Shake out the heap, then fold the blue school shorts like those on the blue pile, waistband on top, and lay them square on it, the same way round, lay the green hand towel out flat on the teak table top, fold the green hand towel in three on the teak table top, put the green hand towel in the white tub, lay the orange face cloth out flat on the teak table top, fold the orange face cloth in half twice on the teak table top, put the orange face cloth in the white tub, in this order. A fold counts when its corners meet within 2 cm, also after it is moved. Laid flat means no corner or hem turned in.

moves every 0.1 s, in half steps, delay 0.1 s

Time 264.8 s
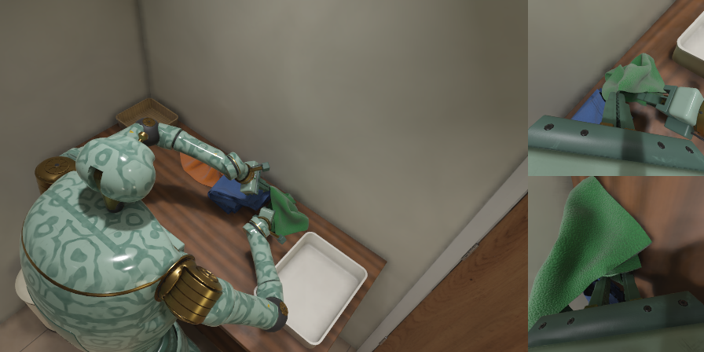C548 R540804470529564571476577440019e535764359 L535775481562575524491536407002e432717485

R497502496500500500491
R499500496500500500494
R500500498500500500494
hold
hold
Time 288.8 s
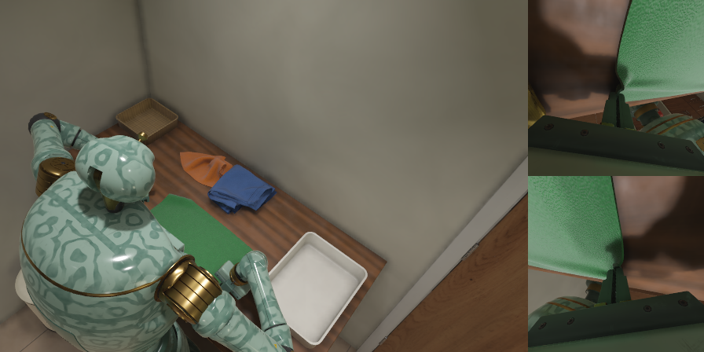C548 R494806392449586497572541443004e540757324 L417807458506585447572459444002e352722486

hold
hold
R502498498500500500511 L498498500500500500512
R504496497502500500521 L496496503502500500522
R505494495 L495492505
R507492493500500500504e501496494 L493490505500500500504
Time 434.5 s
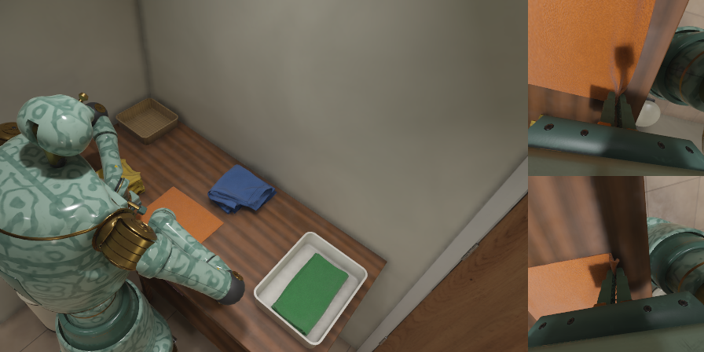C548 R453807425503600504439505421005e504756374 L412808457503600504439505421006e379733517

R497504496 L497504496
R495502493500500500514 L495502495500500500514
R492498489
R492498489
R495498493 L500498498
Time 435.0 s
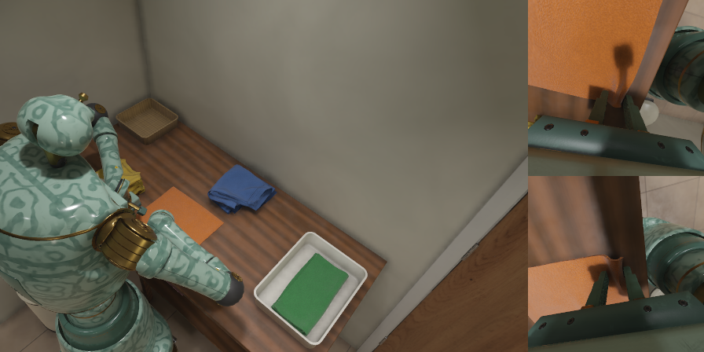C548 R451808423503600504439505421028e504756373 L411809456502600504439505421028e379734517

hold
hold
hold
R500494498500502500506 L500494500500500500506
R501488496500502498516 L500488502500502498516
R506482499 L500482502
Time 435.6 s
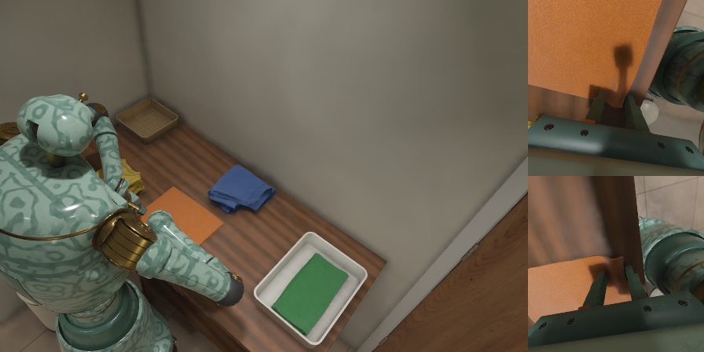C548 R451806422503600504438505422044e504756373 L411808456503600504439505421044e379733517

R509476503500500500504 L503478504498500502504
R513470504 L505472505
R517466506e512482502 L505466505496500503500
R518470509 L503464504496500503500
R511482508 L503464504496500503500
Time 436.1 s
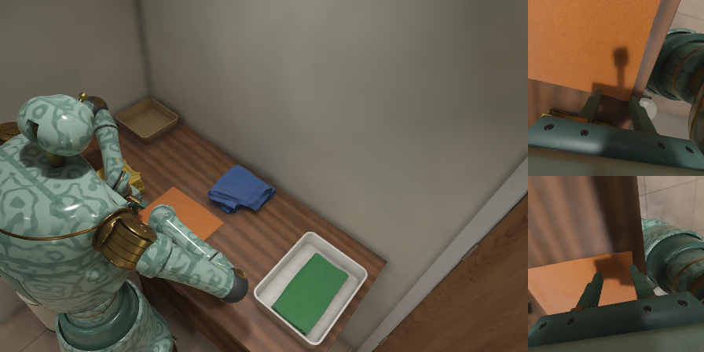C548 R455799424503600504438505422048e507752374 L412800457501600501439502421048e379726519

L501478504
hold
hold
L500500498
hold
B494495500
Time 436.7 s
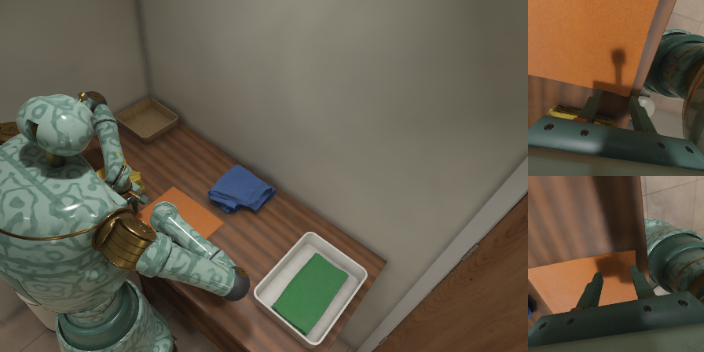C548 R456798424504600504438505422048e508751375 L412797458500600500438501421048e379724520

B485488500
R499498494 B479484500
B479484500
B486489500
hold
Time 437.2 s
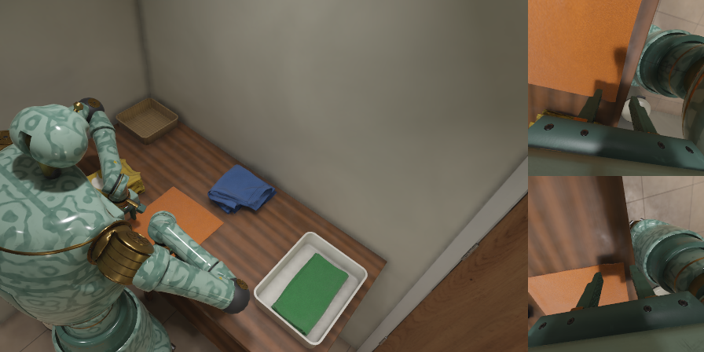C548 R455798413504600504438505422048e508751363 L412797446500600501438501421048e379724509

hold
hold
hold
hold
hold
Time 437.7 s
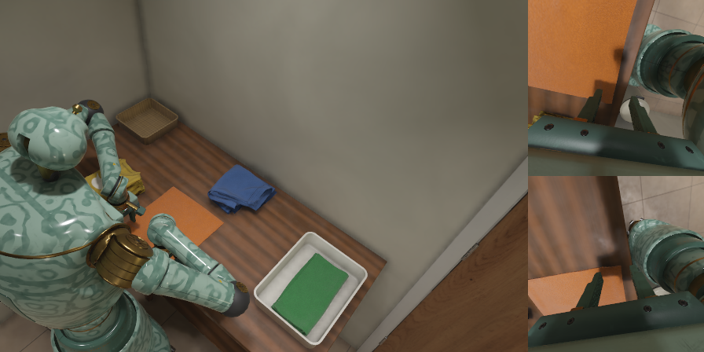C548 R455798413504600504438505422048e508751363 L412797446500600500438501421048e379724509

hold
R493506509 L494508513502500498500
R487514520 L490518528504500497500
R482516525 L487522534506500497500
R483514523500498500500 L489520532505500495500
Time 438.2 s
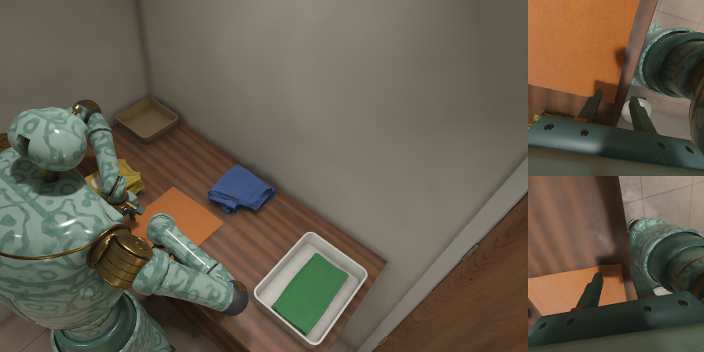C548 R454800416504600504438505422048e506754367 L411799451502600502438503421048e374725510

R490508512 L493512519
R496502503
R500500500
hold
hold
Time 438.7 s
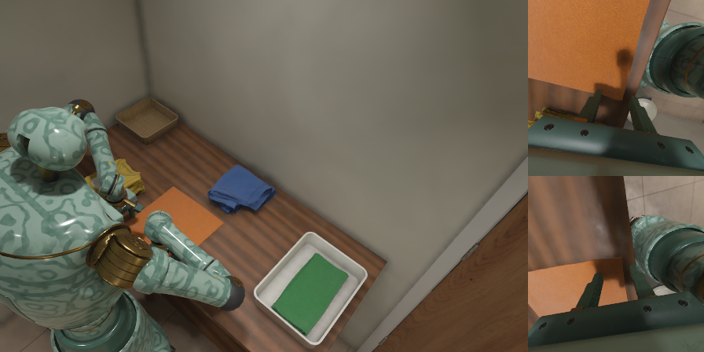C548 R452802418503600504439505421048e505755369 L410802454503600504439505421048e371726511

hold
R500506500500504500500 L498508498
R500514500500506500500 L498518498
R500518498502506500500 L498524498
R500522498502506500500 L500524498502498502500
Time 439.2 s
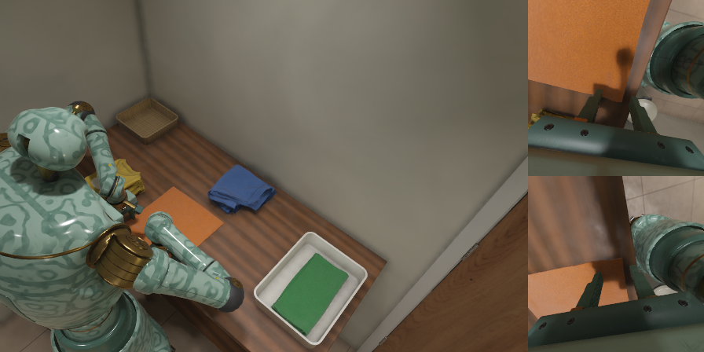C548 R452804418504600504436506423048e504756368 L409805454503600504439505421048e371728510

R500522498 L500522498
R500518500500502500500 L500520498500500500500
R500510500 L498512500
hold
R500500498
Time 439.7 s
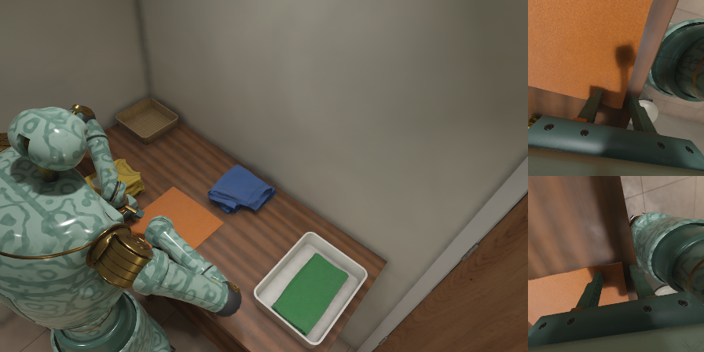C548 R452808418504600504435506425048e503757366 L409809454503600505439505421048e371731509

hold
hold
R500502500 L500502500
R500504500 L500504500
R500504500 L500504500
R500504500 L500504500
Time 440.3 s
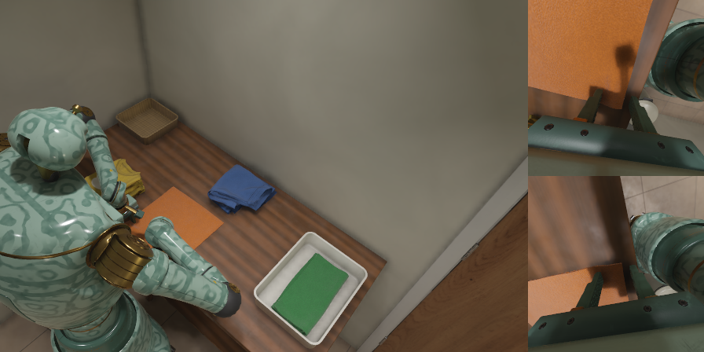C548 R452809418504600504435506425048e502758366 L409810454503600505439506421048e371732509

R500504500 L500506500
R500506500500500500494 L500504500500500500494
R502504502 L502504502
R505504505500500500492 L505504503500500500493
R505504505 L505504505
R505504505500500500490 L505504505498500500492
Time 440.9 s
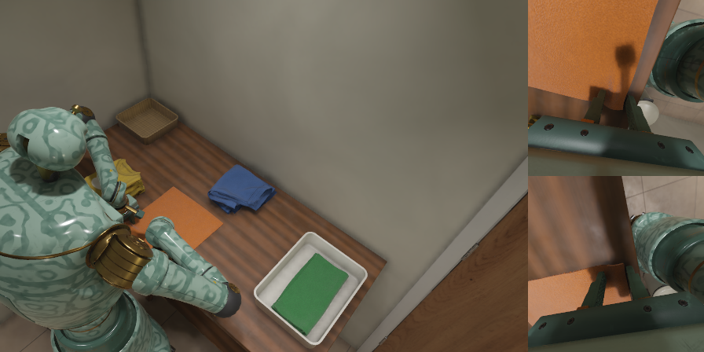C548 R452809419503600504435506424037e503757366 L410810454503600505439506421036e371732509

R505504507500500500490 L505504507
R505504505498500500497 L505504507500500500495
R507504505 L505504507
R507504505500500500494 L505504507500500502494
R507504505 L505504507
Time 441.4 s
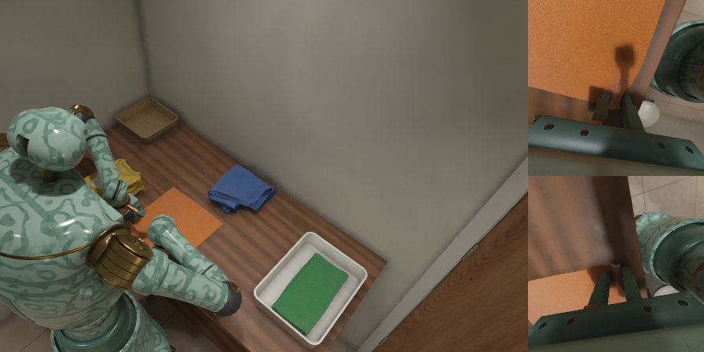C548 R454809420504600504435506424017e503757366 L411810456504600505439506421017e370731510

R505504505500502500494 L503504506500500500495
R505504507 L505504507
R505504505500500500494 L505504507500500500494
R507504505500500500494 L505504507500500500494
R507504505 L503504508
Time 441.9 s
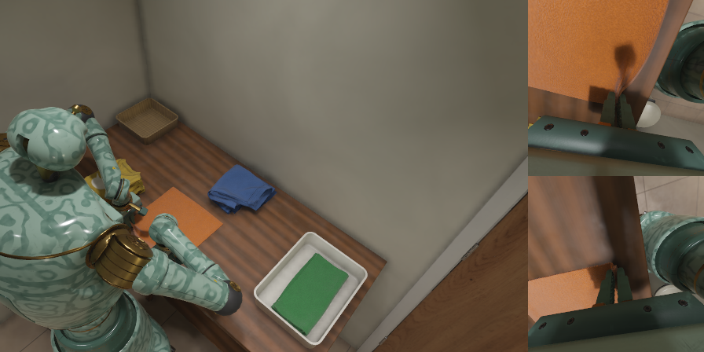C548 R455809421503600505435506425006e503757367 L412810457503600505439506421006e370730510

L503504506
hold
R502504500498500500490 L500504502500500500490
hold
hold
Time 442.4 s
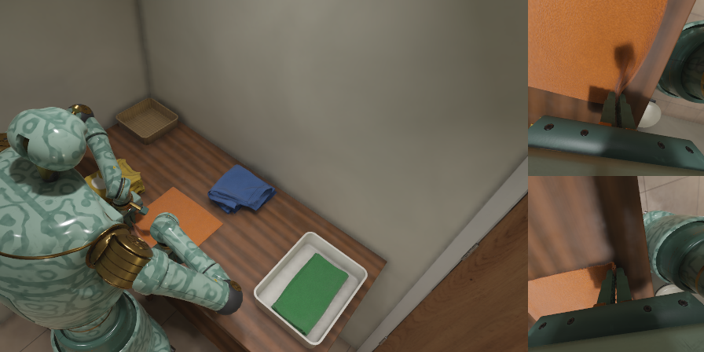C548 R455809422503600504434505425005e503756367 L412810457503600505439506421005e370730510

R504494501 L503494504498498502500
R505484503498498500500 L505484505
R505476507496498503500 L505476507496500503500
R505472507496498503500 L505470509496500503500
R508470511496498503500 L508468511497500505500
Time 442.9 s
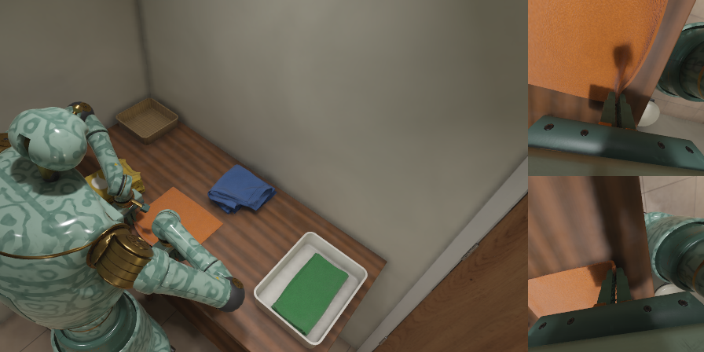C548 R456805423502600503435503424005e506754370 L413806459502600503439503421005e370726511

R512468514494498503500 L512468514495500505500
R515468520495500505500 L517468518495500505500
R517468522493500505500 L515468520493500505500
R520468523493498505500 L518470524493500505500
R523470529493498507500 L523472529491500505500
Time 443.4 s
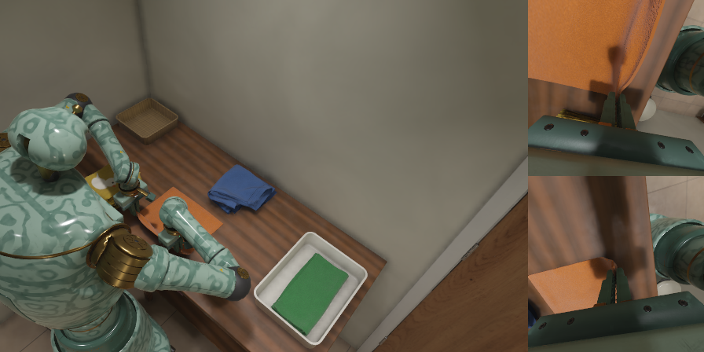C548 R460796428499600497436497424005e509747376 L417797464498600498439497421005e369718513

R525478533491498507500 L525476531491500507500
R527484534491498507500 L527482534491500507500
R530488536491498507500 L528488536491500505500
R530490536493498507500e497494523 L530492538493500505500
R530496536493498505500 L530498536493500505500
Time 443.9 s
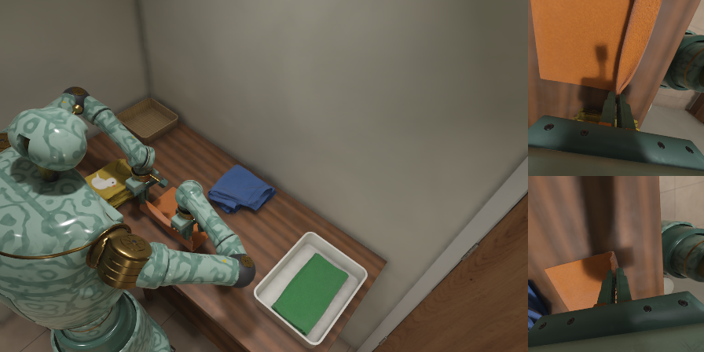C548 R468791437492599489437487423004e511743382 L425792473492599489440487422005e370715514

R532504536493498505500 L530502536493500505500
R530510536495498505500 L528508536495500505500
R527516534494498503500 L525514535495500505500
R525520531494500503500 L525520529495500505500
R522522527496500503500 L522522527496500503500
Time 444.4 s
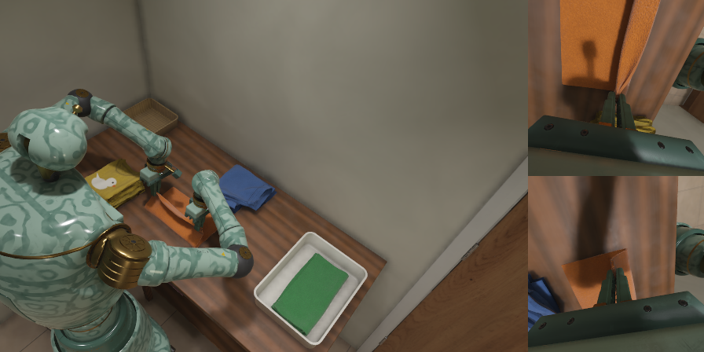C548 R476794447488598483440479423004e508743389 L433794483487598483440479423005e375718512

R522524523498498502500 L520524525496500503500
R517524520498498502500 L517524522
R515522518496500503500 L515524518498500502500
R513522516 L513522516498500502500
R512520514498500500500 L510520515
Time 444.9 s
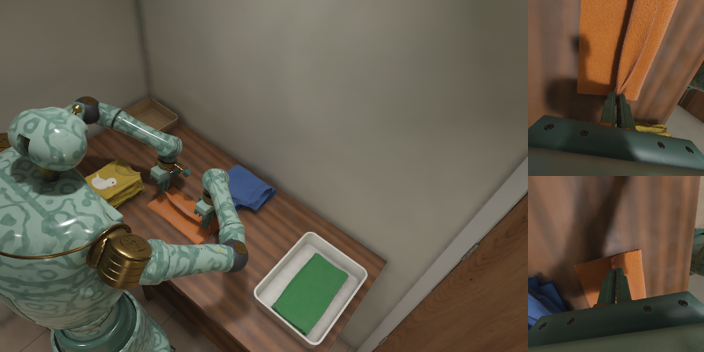C548 R481800453485597480441475424004e505745394 L438801489484597481441475423005e379723509

R508518511498498502500 L508518511498500500500
R505510505 L505510505
R500504500500500500500
hold
L498500498
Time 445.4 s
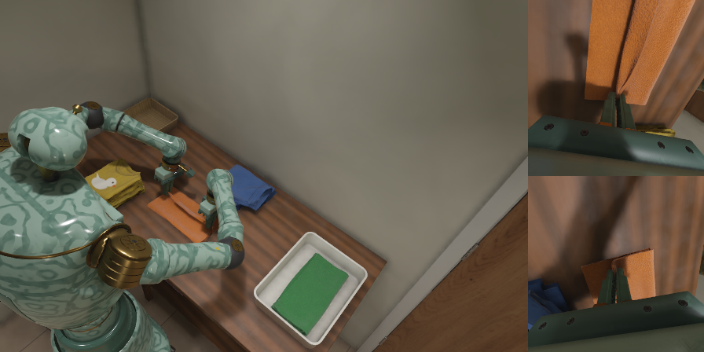C548 R483803456485597480441474423004e503747395 L439804491484597480441474424005e381725508

hold
R500498500
R502500502 L500500500
R505502505e492506503 L502502502
R507504509 L505504503498500500500
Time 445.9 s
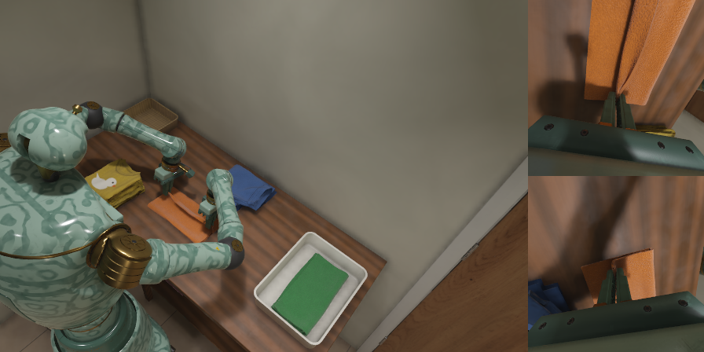C548 R483804456485597480441474423004e502747396 L439804491484597480441474424005e381725508

R510504511 L505504503
R512504510 L502504502
R510504511 L502504502
R507504509 L502504502
R507502507 L502502502
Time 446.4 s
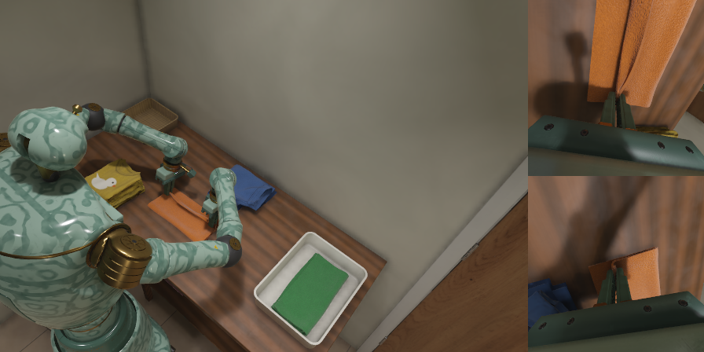C548 R486805459484597479441474423004e501747398 L441806492484596479441474424005e382726507

hold
L500500500
R500500500
hold
R500500498498500502500
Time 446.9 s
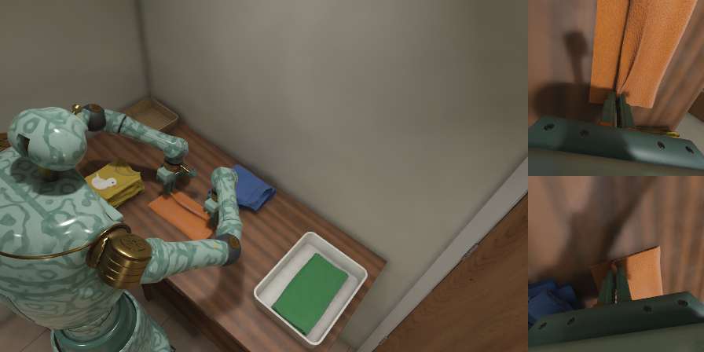C548 R487805460485597480441474423004e500747399 L441806492484597479441474424005e382726507

hold
hold
R500498502500500500500 L500498502
R501498504502502498510 L501498504502500500510
R503498506503502495500 L505498505504500497509
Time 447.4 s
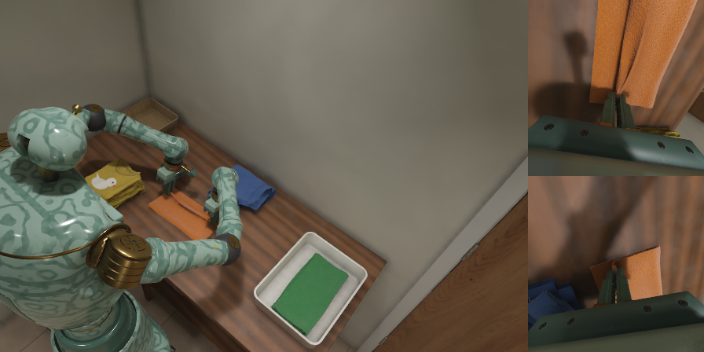C548 R487805460484597480440475424004e500747399 L441806493484597480441474424009e382726507

R507498507505500495520 L507498507505500495515
R507496509509500495500 L508496511509500493500
R508494511511500492500 L510494513511500492500
R510492511511500490500 L510492515511500492500
R510492511511500492500 L510492513511500490500
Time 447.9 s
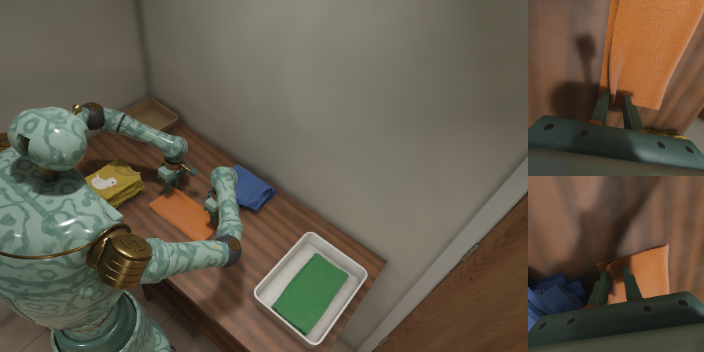C548 R489804463491599488439485422024e501747397 L444805496490599488439484422024e381725507

R507488509511500492500 L508488511511500490500
R505482507511500492504 L507482507511500492505
R503472506511500492500 L503472506509500495500
R502464502509500493508 L500466502507500495507
R500458498507500493500 L497458496507500493500
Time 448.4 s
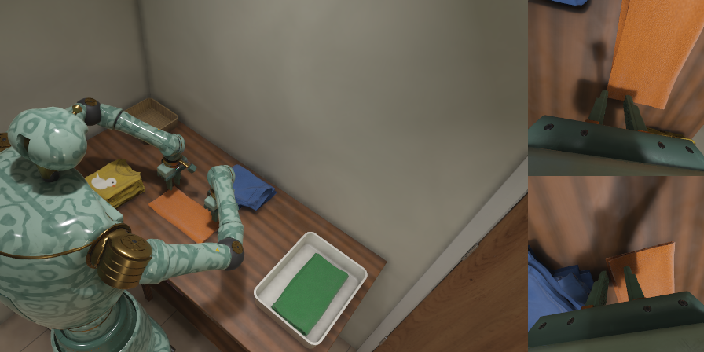C548 R491798465498600498438497421036e504746394 L445799498497600497439496421035e379721510

R495456495505500495500 L495456493507500495500
R495470495 L495470495
hold
R500500500500500500500
hold
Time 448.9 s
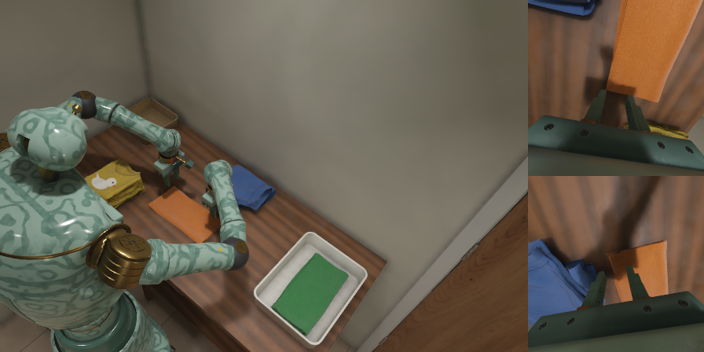C548 R490792464500600500438500421036e506743393 L445793497500600500439500421035e377717511

hold
hold
hold
R496498503500494500500 L497498496500494498500
R493496505500490500500 L495498495502490498500
R493496505500488500500 L493498495502488498500
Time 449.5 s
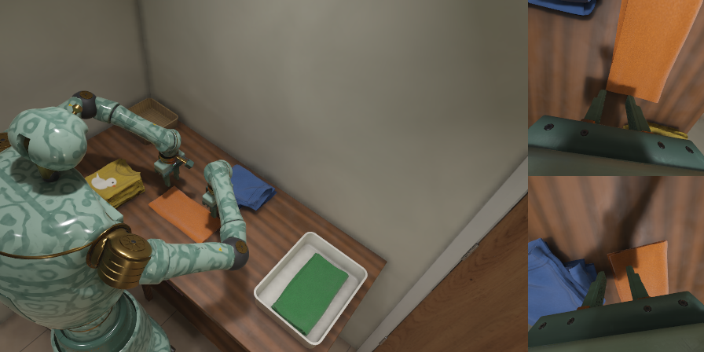C548 R490792465500600500440500420036e506743394 L444793497500600500441500419035e376717511

R493496507500488500500 L493498493500486500500
R491496507500488500500 L493496491500486500500
R491496507500486500500 L493496491502486498503
R491496507500484500500 L491498493502484498500
R489496510500484500500 L491498491500484498500
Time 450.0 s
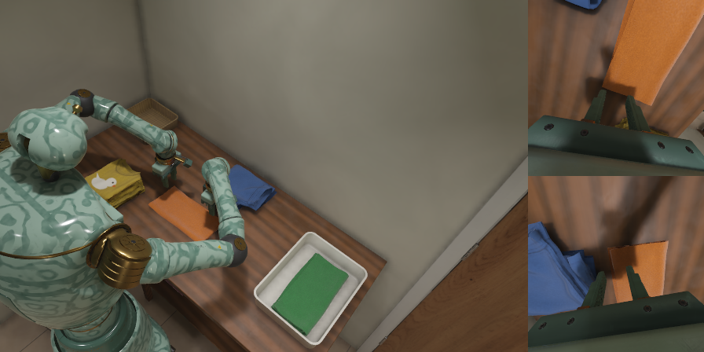C548 R488791467500600500451500413036e505743396 L443793495502600501452502412038e374716512

R487496510500484500500 L491498491500484498500
R487496510500484500503 L491498491502482498500
R488496512500484500500 L491498491502480498500
R488496512500482500500e488508514 L493498491502480498500
R486496512500480500500 L493498491502480500500
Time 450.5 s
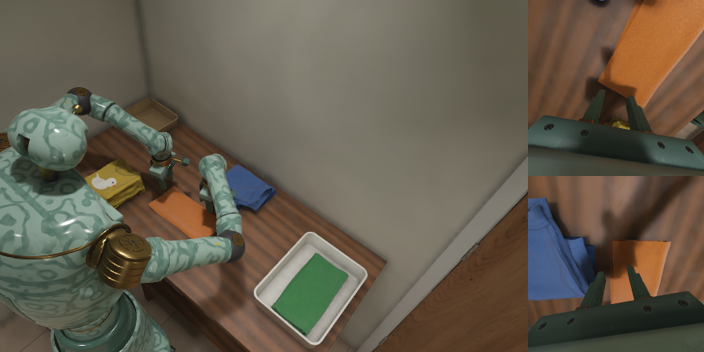C548 R485791470500600500465500406039e502744400 L440792493503600503468504405038e372714513

R484498513500480500500 L491498491500480500500
R484496513500480500500 L490498489500480498500
R484496513500480500500 L488500490502478498503
R482498513500480500500 L491500491502478498500
R482498513500480500503 L493498491502478498500
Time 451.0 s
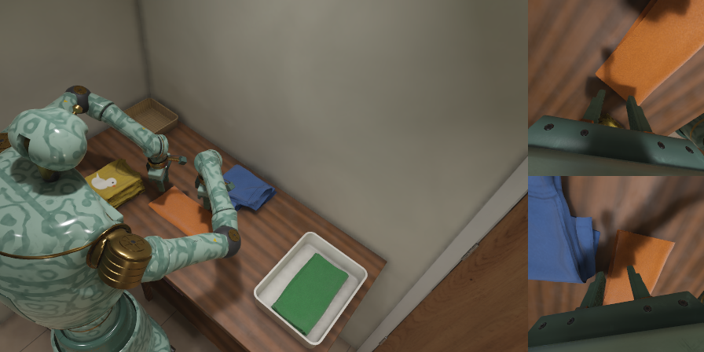C548 R480790473500600500484500401039e499744404 L438792491504600505488505401041e371713513

R480498515502478500500 L491498491502478498500
R480498515502478500500 L491498491502478498500
R480500513500478500500 L491500491500476498500
R480498515498478500500 L493500491500476498500
R478498515498478500500 L493500491499478496500
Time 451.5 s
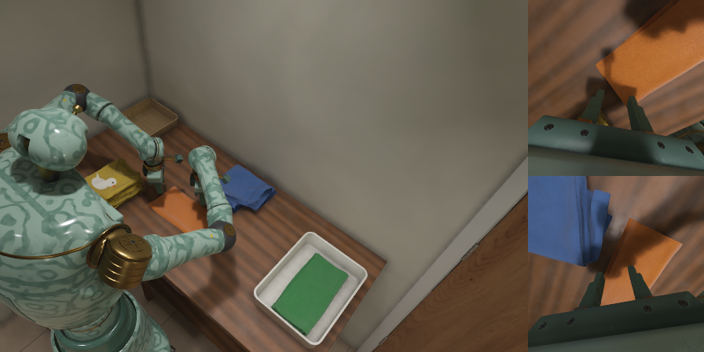C548 R475790478500600500505500400042e495744409 L435792488505600507510506401041e371712514

R476500514498476500500 L492500489499478494503
R476500514498476500500 L491500491499478494500
R478500515498478502503 L493500491499478494500
R478500515498476502500 L493502491499478494500
R476500516498476500500 L493502491497478494500
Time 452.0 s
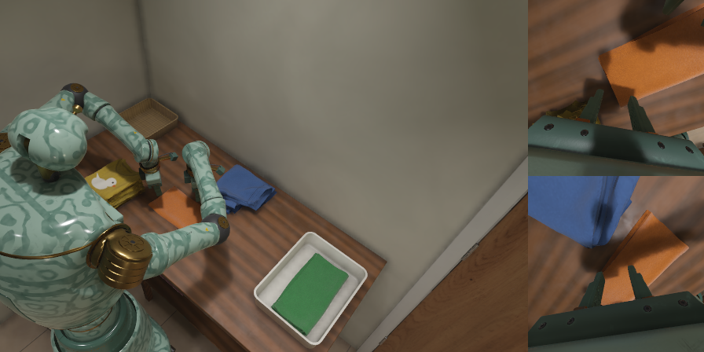C548 R469790482499600497527498404045e490744415 L434792486509599508531505405044e368713514

R476502514498478500500 L493502491497480494500
R476502514498478500500 L493504491499480494500
R476502516500478500500 L493504493499480496500
R474502516500478500500 L495504493499480496500e498496500
R474504514498478500500 L495504493499480494500
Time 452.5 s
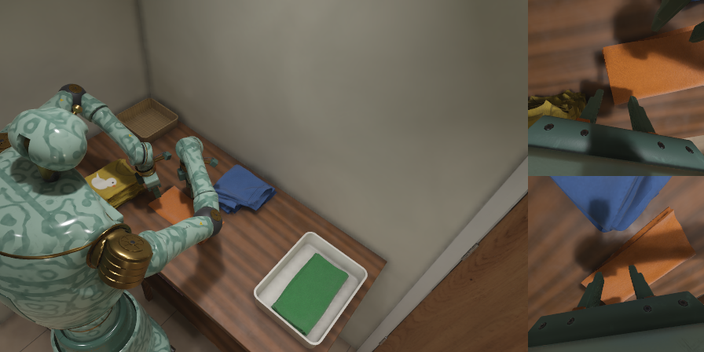C548 R463791486500600496547496412045e483743420 L432794484512599508550501413044e367713515

R474504514498478500500 L495504495499480494503
R474504514498480500500 L493506495499480496500
R474504514498482500503 L495504495499482496500
R474504514498482500500 L497504494499484496500
R476504514500482500500 L497506496497484496500
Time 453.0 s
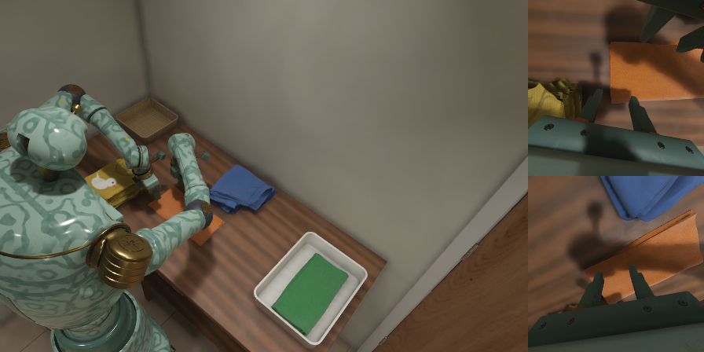C548 R456792491500600493563494423048e476742426 L431795483515598510565498424047e366714515

R476506514500482500500 L497506496497484496500
R476506514498482502500 L498506498499484494500
R476508514498486500500 L498508498499486494500
R476512514498490498500 L500510498499490496500
R474520512497492496500 L500514498497492496500
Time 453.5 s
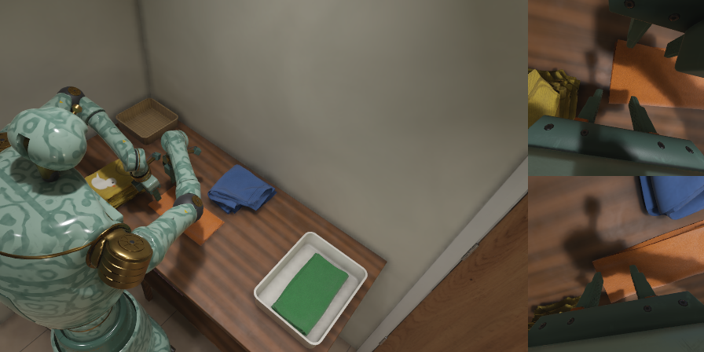C548 R449795495501600492574493434048e467740430 L430797482518598511575494434047e365717515

R474524512497492496500 L500516498497492494500
R475526512497492496500 L500516498497492494500
R477522510497492496500 L500514498499494496500
R486512504 L500508498500496498500
L500502498
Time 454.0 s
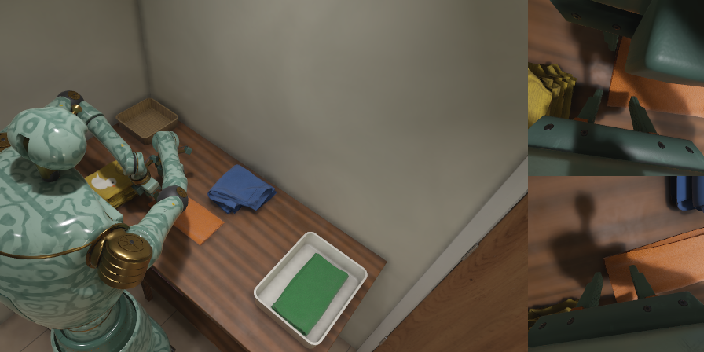C548 R443801498505599489579489439048e457738434 L430802482521597511579490439047e363721514

R500500500
hold
hold
R504512499 L504512497
R506526501 L508524497
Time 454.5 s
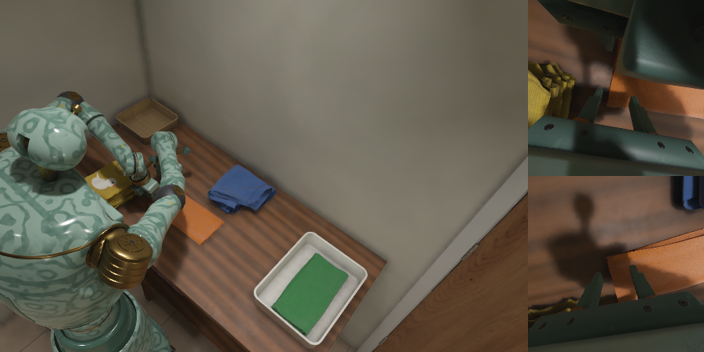C548 R442801498505599489579489439048e456738434 L430802482521597511579490439047e363722514

R504530501 L506530497
R500528500502500500500 L502528498
R498518498 L500516498
hold
hold
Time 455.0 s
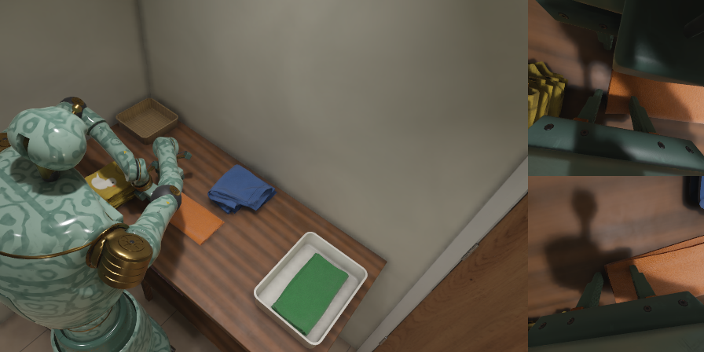C548 R443808498505599490579490439048e453738434 L431808481521597510579490439047e365725513

hold
R500502498 L500502500
L500504500
R500502498 L502504500
R500504498 L502504500
L502504500
